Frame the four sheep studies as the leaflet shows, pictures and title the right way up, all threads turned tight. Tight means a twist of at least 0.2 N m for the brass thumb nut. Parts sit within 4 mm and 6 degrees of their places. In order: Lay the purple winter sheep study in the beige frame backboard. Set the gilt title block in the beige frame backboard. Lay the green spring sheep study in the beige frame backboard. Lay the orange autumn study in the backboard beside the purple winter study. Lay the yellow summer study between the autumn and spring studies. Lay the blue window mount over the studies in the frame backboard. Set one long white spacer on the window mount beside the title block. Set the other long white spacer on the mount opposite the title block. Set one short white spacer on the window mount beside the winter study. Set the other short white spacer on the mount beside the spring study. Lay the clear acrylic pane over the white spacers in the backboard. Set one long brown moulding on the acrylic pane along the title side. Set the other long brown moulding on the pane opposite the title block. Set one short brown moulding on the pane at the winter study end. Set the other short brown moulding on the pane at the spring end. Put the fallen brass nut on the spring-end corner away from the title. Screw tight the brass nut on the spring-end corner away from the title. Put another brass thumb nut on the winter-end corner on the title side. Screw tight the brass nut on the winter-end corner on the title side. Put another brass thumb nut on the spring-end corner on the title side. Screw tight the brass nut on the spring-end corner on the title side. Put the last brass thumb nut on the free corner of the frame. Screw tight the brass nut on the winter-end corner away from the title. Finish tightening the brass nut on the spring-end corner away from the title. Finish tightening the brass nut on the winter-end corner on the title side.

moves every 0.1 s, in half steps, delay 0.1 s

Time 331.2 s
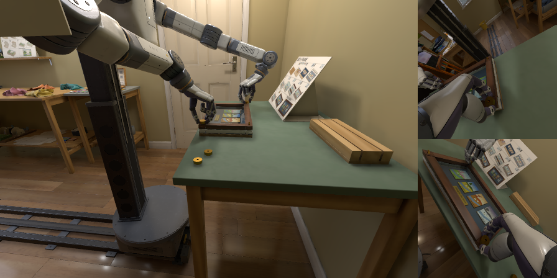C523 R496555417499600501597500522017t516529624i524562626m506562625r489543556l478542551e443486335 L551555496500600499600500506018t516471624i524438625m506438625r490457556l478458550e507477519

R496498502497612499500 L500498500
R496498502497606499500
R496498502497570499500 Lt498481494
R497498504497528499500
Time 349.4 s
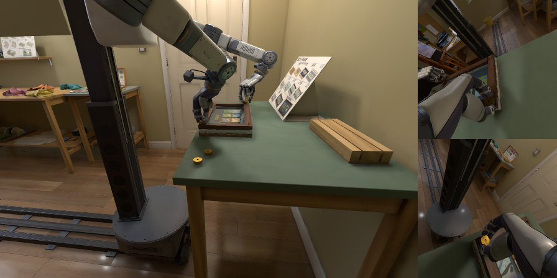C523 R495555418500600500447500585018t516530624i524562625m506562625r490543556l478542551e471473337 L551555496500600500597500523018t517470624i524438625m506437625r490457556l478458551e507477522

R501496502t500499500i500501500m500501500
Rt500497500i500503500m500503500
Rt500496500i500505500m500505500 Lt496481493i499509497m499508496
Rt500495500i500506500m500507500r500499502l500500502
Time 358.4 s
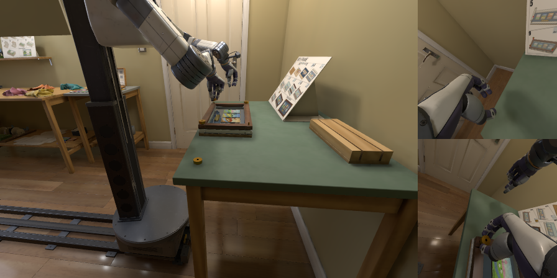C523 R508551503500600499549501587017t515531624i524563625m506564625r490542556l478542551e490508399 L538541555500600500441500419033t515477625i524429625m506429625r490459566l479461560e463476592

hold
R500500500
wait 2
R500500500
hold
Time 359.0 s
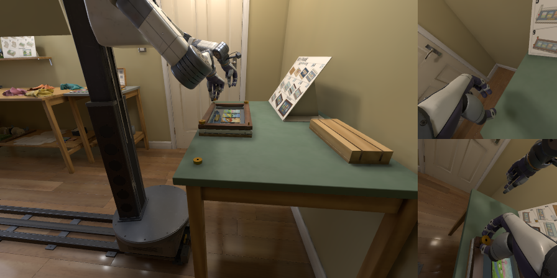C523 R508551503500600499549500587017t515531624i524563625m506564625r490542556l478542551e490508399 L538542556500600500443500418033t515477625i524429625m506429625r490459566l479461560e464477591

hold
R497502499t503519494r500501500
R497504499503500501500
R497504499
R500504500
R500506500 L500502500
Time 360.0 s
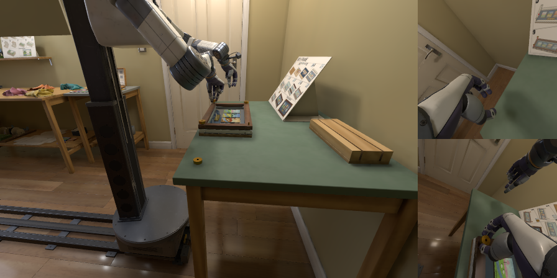C523 R508553503500600500549500587017t515531624i524563625m506564625r490543556l478542551e489509398 L538542556500600500443500418033t515477625i524429625m506429625r490459566l479461560e464477591

hold
hold
Rt501510497i499495498m500495498 L493500486
Rt501500500i500499500m500499500 L484502470
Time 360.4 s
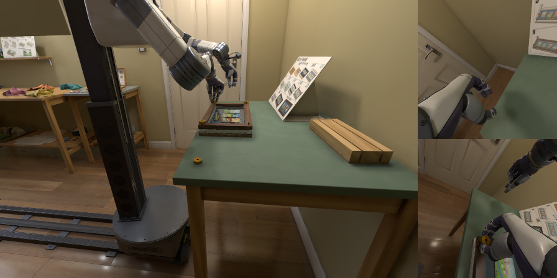C523 R508554503500600500549500587018t515531624i524563625m506564625r490543556l478542551e489509398 L538542556500600500443500418033t515477625i524429625m506429625r490459566l479461560e464477591

Rt500498500i500502500m500502500 L474504455
R499494498t500496500i500504500m500504500 L469506444e514516484
R499474494500498500500t500494500i500507500m500506500r500499502l500499501 L464506435e517518480
R498456483500494500500m500506500r500500504l501497503 L463506433
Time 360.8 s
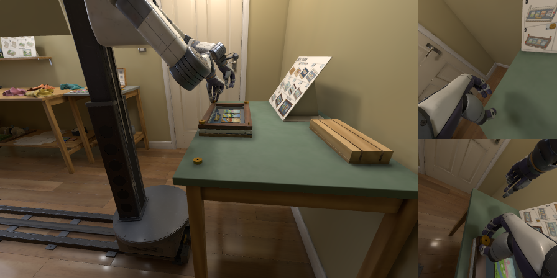C523 R508553502500600500548500588024t515527624i524566625m506567625r490543556l478542551e489509398 L532543545500600500443500418033t515477625i524429625m506429625r490459566l479461560e465480589

R495468446500484500500t500497500m500503500r500499504l501498505 L463506433
R493490412498474501500i500501500 L465506437
R491500392500468500500m500499500r500497504l500500502 L464506435
R490500390500466500500r500498504l500500502 L463508433
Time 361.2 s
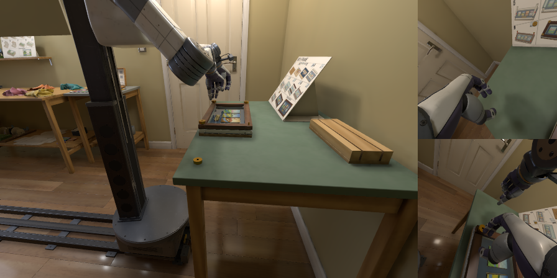C523 R506547489500600500536500593033t515523624i524571626m506571625r490542561l479539556e491504387 L524544531500600500443500418033t515477625i524429625m506429625r490459566l479461560e468485583

R489502391500466500500r500499504 L463506433e523530461
R490502393501466502500r500500502l500500502 L464506435e524528459
R489502391499466503500r500500502l500500502 L465506437e519532454
R491500392498466501500 L464508435e535512455
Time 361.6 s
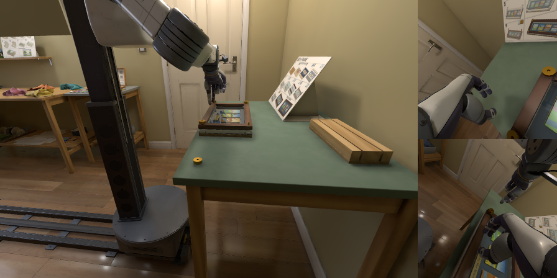C523 R504548466500600501511499599032t515523624i524571626m506571625r490540565l478539558e489493364 L516545517500600500443500418033t515477625i524429625m506429625r490459566l479461560e472492575

R491502392498466501500 L465506437e566476457
R490502393501466502500l501500501 L471504443e577458458
R491502392501466502500 L479508459e558470463
R491502392500466500500 L484508474e532486475
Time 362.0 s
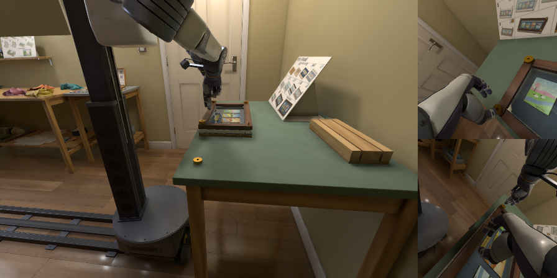C523 R501548443500600500487500599032t515523624i524571626m506571625r490540566l479539559e482479347 L509547504501600500442501418033t515477625i524429625m506429625r490459566l479461560e484490566

R490502393498466501500 L492504488
R490502393498466501500
R490502393499466503500
R490502393499466503500
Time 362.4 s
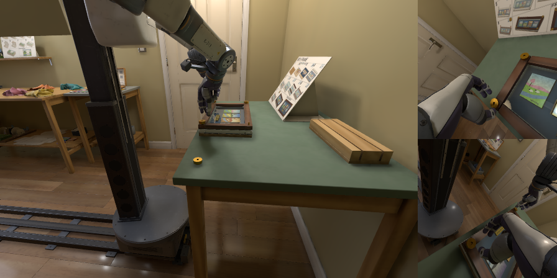C523 R499548420501600500462500593032t515523624i524571626m506570625r490540566l479539560e472469336 L508548502500600500443500418033t515477625i524429625m506429625r490459566l479461560e488488562

R490504390498466501500
R490504390500466500500
R489502391500466500500
R490502393498466501500
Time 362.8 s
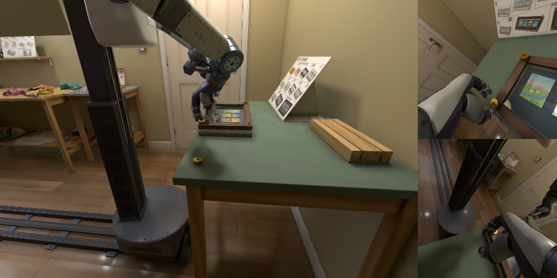C523 R497548397500600501441499581032t515523624i524571626m506570625r490540566l479539560e464463331 L508548502500600500443500418033t515477625i524429625m506429625r490459566l479461560e488488563

R490502393498466501500
R491504395498468501500e484474490
R492512401498470501500e490480494
R493522413498472501500e495496498
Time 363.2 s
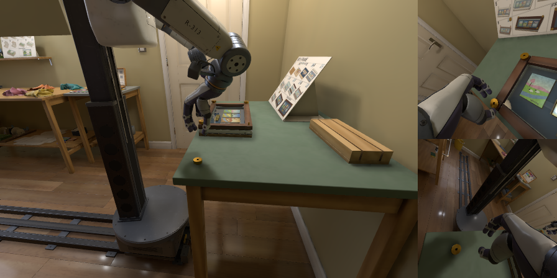C523 R494549374500600501423499564032t515523624i524571626m506570625r490540566l479539560e458457328 L508548502500600500443500418033t515477625i524429625m506429625r490459566l479461560e488488563

R493538443498480501500 L500502500
R498544474
R501530493
hold
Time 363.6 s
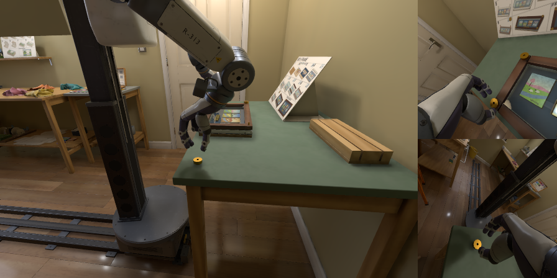C523 R493556364500600500417499555032t515523624i524571626m506570625r490540566l479539560e458458328 L508548502500600500443500418033t515477625i524429625m506429625r490459566l479461560e488488562

hold
hold
R502524499 L500514500
R504548500 L501528502
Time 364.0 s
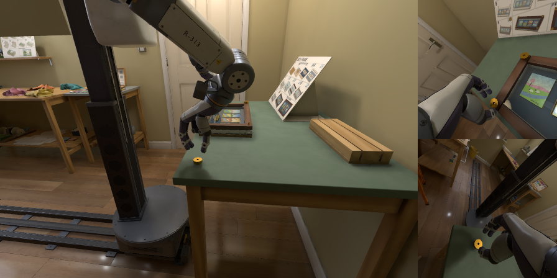C523 R493557364500600500417500555032t515523624i524571626m506570625r490540566l479539560e459459328 L508548502500600500443500418033t515477625i524429625m506429625r490459566l479461560e488488562

R503550501 L501532502
R501538502 L502526499
R500520500499498498500 L500516500
hold
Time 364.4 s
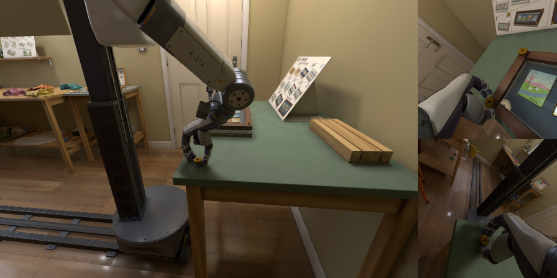C523 R494567364500600500416500555032t515523624i524571626m506570625r490540566l479539560e462464331 L508554502500600500443500418033t515477625i524429625m506429625r490459566l479461560e486490562

hold
R500500500
hold
hold
hold
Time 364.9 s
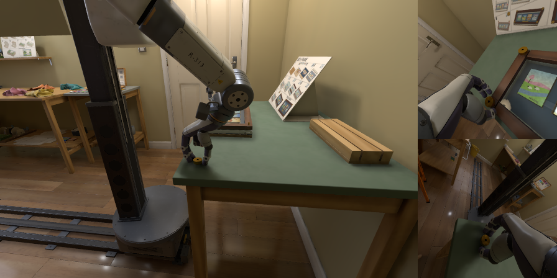C523 R494567364500600500416500554032t515523624i524571626m506570625r490540566l479539560e462464331 L508554503500600500443500418033t515477625i524429625m506429625r490459566l479461560e486490562

R500502500
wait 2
Rt500505500i500494500m500495500 Lt500494500i500505500m500505500
hold
Ri500494500m500495500 Lt500494500i500506500m500505500
Rt500504500i500493500m500495500 Lt500499500i500506500m500505500
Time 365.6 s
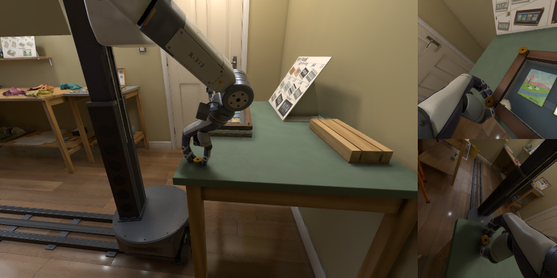C523 R494567364500600500416500554026t515527624i524567626m506567625r490540566l479539560e462465331 L508554503500600500443500418026t515473625i524433626m506433625r490459566l479461560e486490562

Rt500504500i500493500m500495500 Li500506500m500505500
R502502499t500499500i500493499m500495500 Li500506500m500505500
Rt500505499i499496499m500498499 Lt500497499i499502499m500501499
Rt501514496i498494497m500496497r500500497l500500498 Lt501489497i499504498m500503498r500500499l500500499
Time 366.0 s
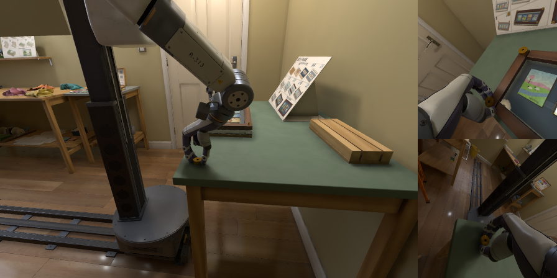C523 R494567364500600500416500554020t515527625i525563626m506563626r490540566l479539560e462465331 L508554503500600500443500418021t515474625i524438626m506438626r490459566l479461560e486490562

Rt502522493i498492497m500494496 Lt502481495i498507497m500506497r500500497l500500497
Rt502521493i498490496m500492496r500500497l501500497 Lt502477493i498510497m500509496l501500497
R500496500i498489497m500491497r500500497l501501497 L500498500501506502500t502479493r500500497
R500474500r500500497 L500498500500542500500i499511496m499509496r500500497l501499497e507470523
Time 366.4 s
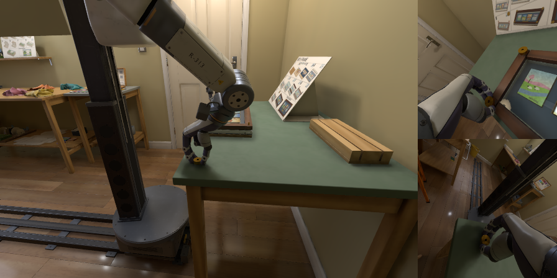C523 R494567364500600500416500554018t516530624i524563626m506563625r490540563l479539557e462465331 L508554502500600500443500418018t515471624i524438625m506438625r490459563l479461557e486490562

R501446502r500500497l500500498 L500500500500582500500
R503426505i498488496r500500497l500500498 L500498500500602500500r500500497e499430564
R512422514500496500500 L500498500498604501500t502480494i498510497r500500497l500500498
R535442538500486500500r500501497l500501498 L500498500498604501500e481422568
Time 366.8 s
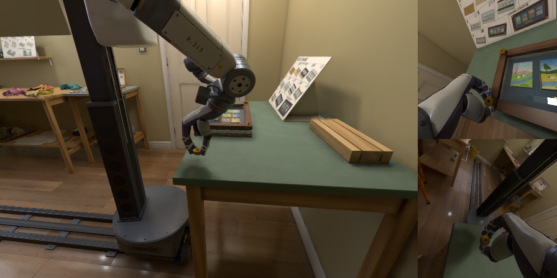C523 R494557364500600500416500554018t516530624i524563626m507563625r490540560l479540554e459460329 L508555502500600501410500456017t515470624i525438625m506438625r490459560l479460554e487481570

R559468562501478502500 L500498500498606501500r500499497l500500498
R572488578501472502500e582536541 L500500500498606501500e465434559
R575498580500470500500m499491496r499501499l500501499e592536552 L500500500498604501500e461448552
R575502580500472500500 L498500501498604501500r499499499l500499499e477448534
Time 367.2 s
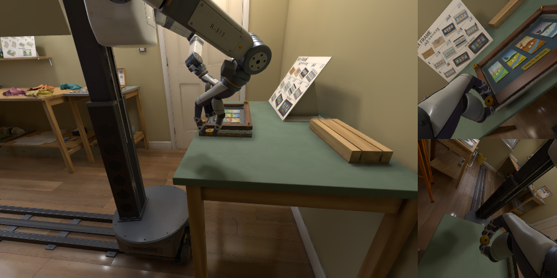C523 R505548376500600500409500541018t516530624i524563626m507563625r490541557l479541552e469463333 L508555502499600501405499532017t515470624i524438625m506438625r490459557l479460552e482466583

R576504582500472500500 L498498501498598501500e502446512
R576504582500470500500r500501499l500501499 L500498500498562501500
R574502583500470500500
R574500583499470498500 Lt501481494i498512496r500499499l500499500
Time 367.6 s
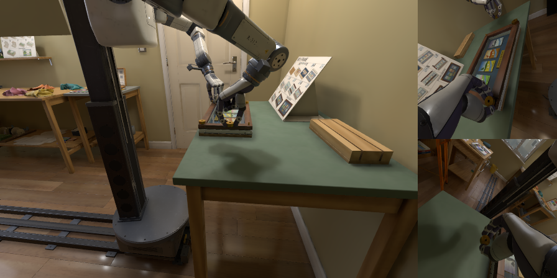C523 R521549393499600500402499521017t516530624i524563626m506562625r490542557l478542552e488470347 L508554502500600501443499582017t515470624i524438626m506438625r490458556l478459551e481456587

R570502579499472498500
R554510560499478498500 L500498500500500500500
R534516539500486500500
R515514517
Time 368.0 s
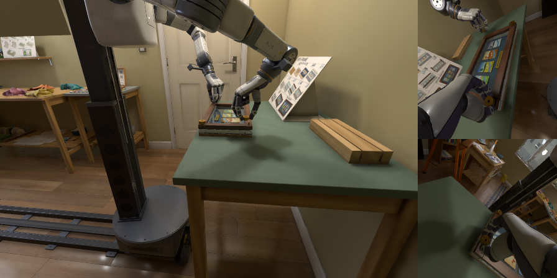C523 R536550409499600500400499501017t516530624i524563626m506562625r490542556l478542551e502475366 L508554502500600500444500583017t515470624i525438626m506438625r490457556l478458551e481455587

R505506506499498498500
hold
hold
hold
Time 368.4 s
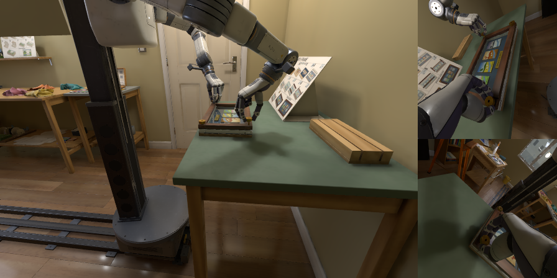C523 R538552411500600500400500498017t516530624i524563626m506562625r490542556l478542551e504476370 L508554502500600500444500583017t515470624i525438626m506438625r490457556l478458551e481455587

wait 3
L498498501
hold
hold
Rt500519494r500501500 Le489510506
Le475524513
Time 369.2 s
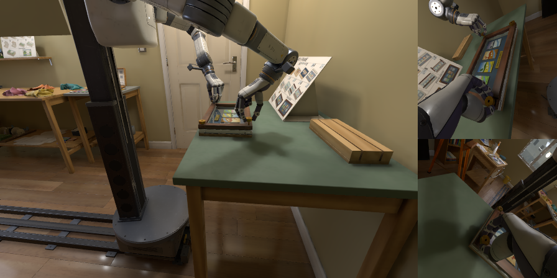C523 R538552411500600500400500498017t516530624i524563626m506562625r490542556l478542551e504476370 L508554502500600500444500583017t515470624i525438626m506438625r490457556l478458551e481455587

Le468532517
Le465536516
Le463538515
Le462538513
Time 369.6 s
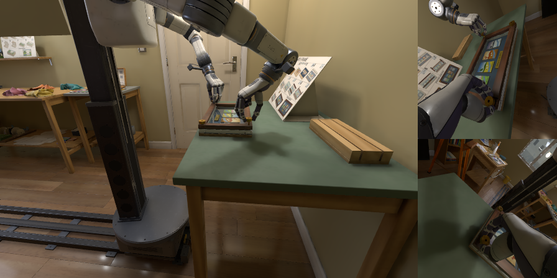C523 R538552411500600500400500498018t515530624i524562626m506562625r490543556l478542551e504476370 L508554502500600500444499583017t515470624i525438626m506438625r490457556l478458551e475462590

Le463538510
Le461540507
Le460540505
Le461542502
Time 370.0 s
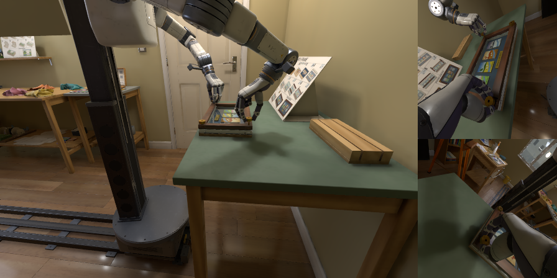C523 R538552411500600500400500498018t515530624i524562626m506562625r490543556l478542551e504475370 L508554502500600500444499583017t515470624i525438626m506438625r490457556l478458551e467470592

Le462542500
Le461542498
Le461542495
Le461542493
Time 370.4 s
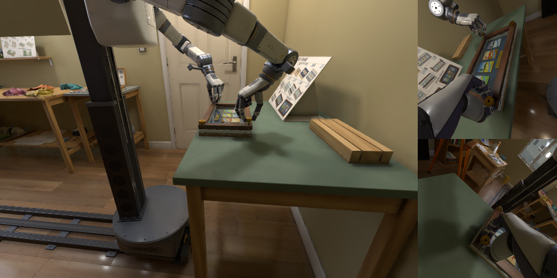C523 R538552411500600500400500498018t515530624i524562626m506562625r490543556l478542551e504475370 L508554502500600500444500583017t515470624i525438626m506438625r490457556l478458551e459479592

R500498500 Lt502481494i497513496m500509497e461542491
hold
hold
hold
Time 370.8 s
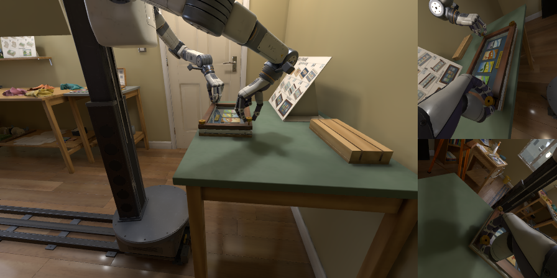C523 R538552411500600500400500498018t515530624i524562626m506562625r490543556l478542551e504476370 L508554502500600500444500583017t515470624i524438626m506437625r490457556l478458551e452487590

R500500500 L500498500500534500500e522486500
R502502499502498499500t502519494 L500500500500570500500
L502500499500584500500
R502504499500500500500 L502500499501588502500
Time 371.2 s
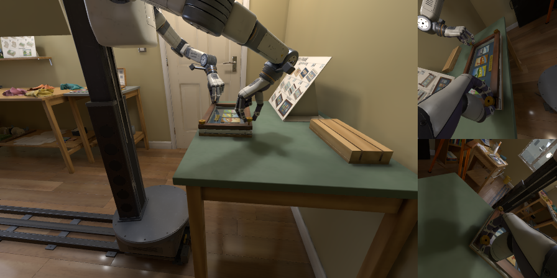C523 R538552411500600500400500497018t515530624i524562626m506562625r490543556l478542551e504476370 L508554502500600500473500596017t514470624i524438626m506438626r490457556l478458551e456484590

R500504500 L500500500501592502500
R500506500 L500498500498596501500
R500506500 L500498500498586501500e562500459
R500506500 L502498499501548502500
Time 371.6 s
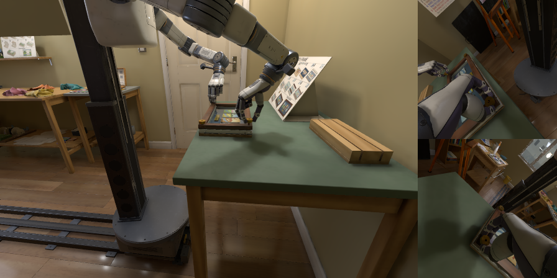C523 R538553411500600500400500498018t515530624i524562626m506562625r490543556l478542551e504476371 L508554502500600500539500592017t515471624i524439626m506438625r490457556l478458551e469484584

R498504501 L502498499501516502500
R498502501 L500498500500502500500
hold
hold
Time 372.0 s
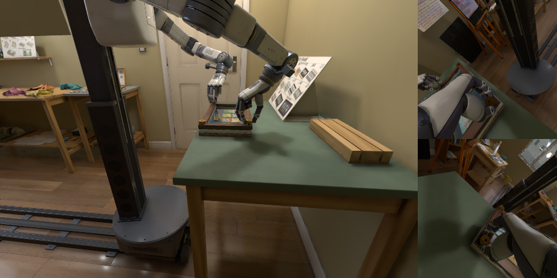C523 R538554411500600500400500498018t515530624i524562626m506562625r490543556l478542551e504476371 L508554502500600500551500586017t515471625i524439626m506438625r490457556l478458551e474483581

R499500498 L500500500502540499500
R497502499500506500500 L500500500500582500500
R499502498500542500500 L502498499500600500500
R499502498501582502500e474504459 L502498499500602500500
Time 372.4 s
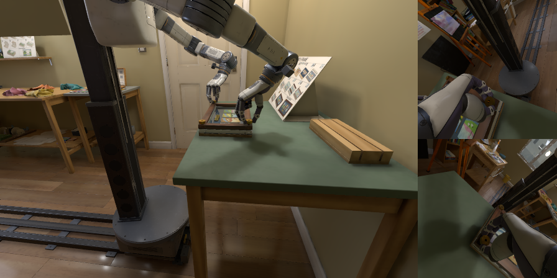C523 R538554411500600500400500503018t515529624i524562626m506562625r490543556l478542551e504477371 L508554502500600500579501561017t515470624i524439626m506438625r490457556l478458551e480484576

R499498498503600501500 L500498500502602499500
R497498499500602500500 L500498500503600501500e556486438
R498500501500606500500 L502498499503602501500
R500500500502604499500 L502498499502602499500
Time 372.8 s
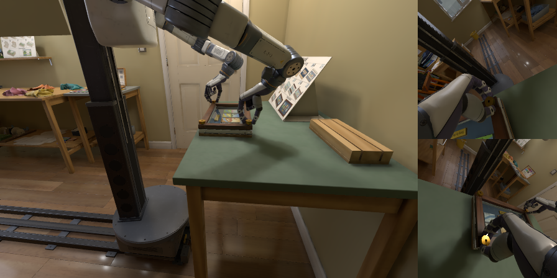C523 R538554411500600499427500568018t514529624i524562625m506562625r490543556l478542551e496478360 L508554502500600500599500490017t515470624i524438626m506438625r490457556l478458551e491483563

R499498498502604499500t504520494i499490497m500492497e435488430 L500498500500602500500e545462452
R499498498500604500500 L502498499500602500500e554436452
R499500498500598500500 L502498499500596500500e543444457
R497500499502592499500 L502498499502588499500e534448462
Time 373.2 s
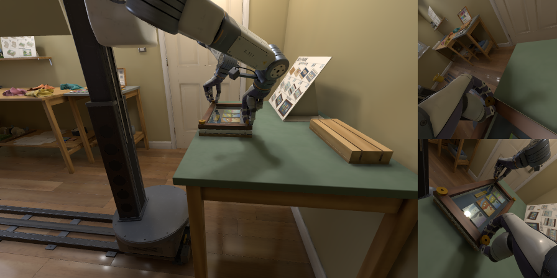C523 R538554411499600499494501600017t515530624i525562626m506563625r490543556l478542551e483476346 L508554502500600500566500425017t515470624i524438626m506438625r490457556l478458551e501475552

R497500499501582497500 L500498500502564499500e526456468
R497500499499572498500 L500498500500530500500
R498500501500564500500e468502483
R496500502502564499500e459530490
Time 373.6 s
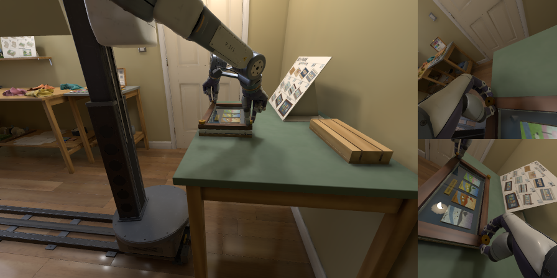C523 R538554411500600499549501587017t515530624i525562626m506563625r490543556l478542551e475471339 L508554502500600500534500406017t515471625i524439626m506438625r490457556l478458551e506467546

R496500502502566499500e452550498
R497500504500568500500e451566510
R499500503498574501500
R498500501500590500500
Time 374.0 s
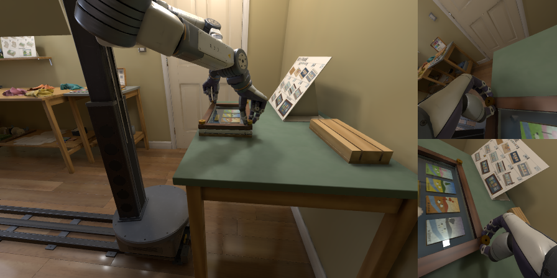C523 R538554411499600500584501554017t514530624i525562626m506563625r490543556l478542551e466481338 L508554502500600500535500406017t515470624i524439626m506438625r490457556l478458551e506467546

R498500501499602498500
R501498502499604498500
R501498502497604499500
R501498502497604499500
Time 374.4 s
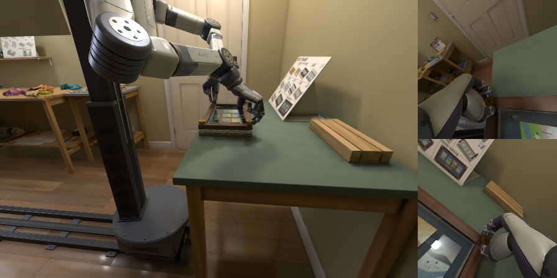C523 R538554411500600501599500484017t515530624i525562626m506563625r490543556l478542551e461496347 L508554502500600500535500406017t515470624i524439626m506438625r490457556l478458551e506467546

R500498500498606501500
R500498500498606501500
R501498502498590501500t504519493i497489496
R501498502498550501500
